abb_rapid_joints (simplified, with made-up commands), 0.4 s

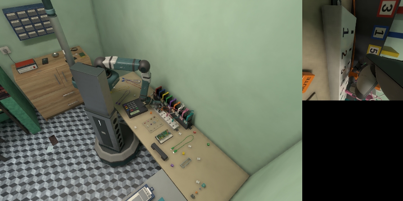R joints 74 83 106 -70 -68, 179 -504 44, -37 -73 -57, 90 -44 -3, 3, tips 16 35 106, 18 61 109, 6 45 62. Torso joints 806. Base. Camera -798 -754 1249, 64 24 -73, 37 -93 1
MoveAbsJ [73.8,82.8,105.9,-70.3,-68.3], v10, fine, tool0;
g_MoveTo 2.7;
Set_thumb [15.8,35.1,105.7];
Set_index [18.0,60.9,108.6];
Set_middle [6.3,44.7,62.3];
Set_torso [806.2];
Set_base [0.0,0.0,0.0];

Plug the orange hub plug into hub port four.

MoveAbsJ [74.4,81.7,105.9,-66.3,-61.2], v40, fine, tool0;
g_MoveTo 0.0;
Set_thumb [21.0,58.4,90.0];
Set_index [22.8,38.0,92.8];
Set_middle [6.3,44.7,62.2];
